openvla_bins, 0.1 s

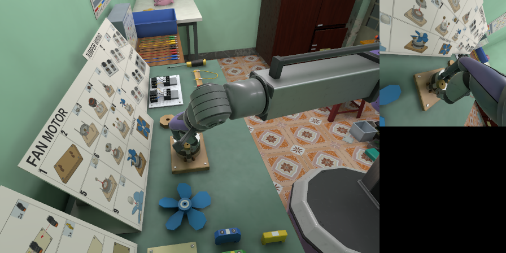R -8 52 635, 19 66 72, -67 -45 59, 20, tips 12 28 122, 24 63 123, 6 64 123, -8 30 72, -16 30 61. Base. Camera 538, -7 -76 -65

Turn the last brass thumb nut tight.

129 128 128 125 98 102 55 128 128 128 128 129 128 128 128 128 128 128 128 128 129 128 128 128 128
